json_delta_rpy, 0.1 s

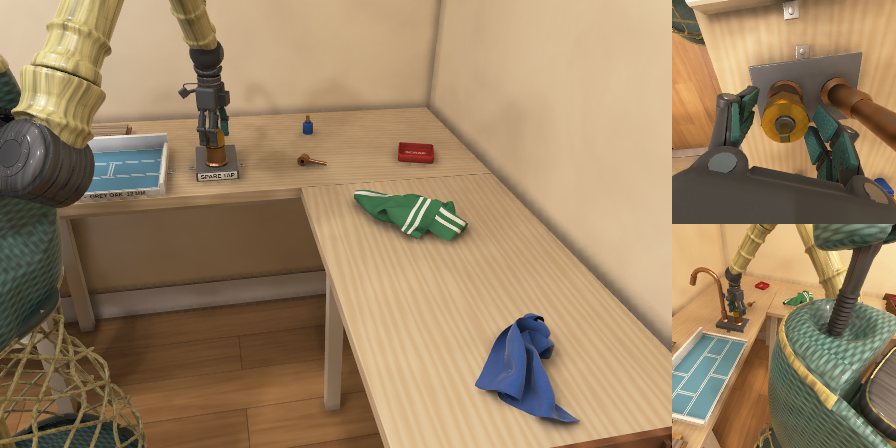R 717 -96 975, 0 0 -100, 97 22 0, 71. Base. Camera -522 -1013 1604, 79 34 -52, 41 -91 3

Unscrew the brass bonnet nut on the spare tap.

{"arm": {"position": {"x": -0.4, "y": -0.1, "z": -1.2}}}
